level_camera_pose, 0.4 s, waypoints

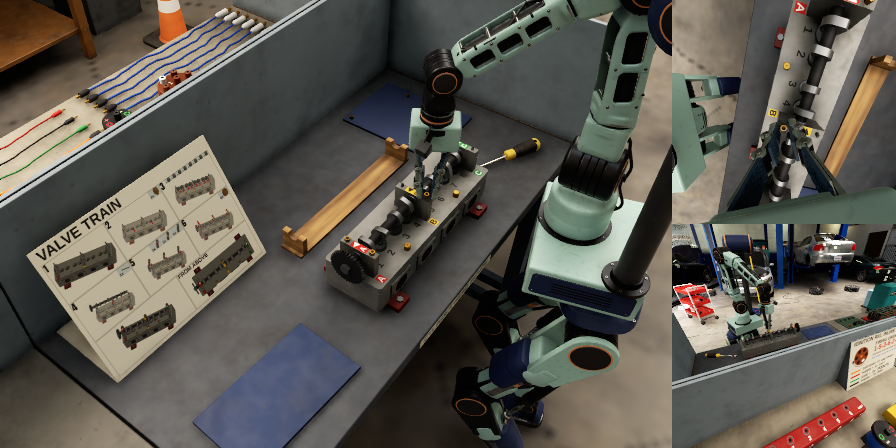R 192 966 1040, 0 100 -1, -99 0 11, 16. Base. Camera 1140, 0 72 70, 100 0 0
R548742510500600499401500511016 B500500500

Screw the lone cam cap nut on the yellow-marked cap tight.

R548742510501600499430500429016
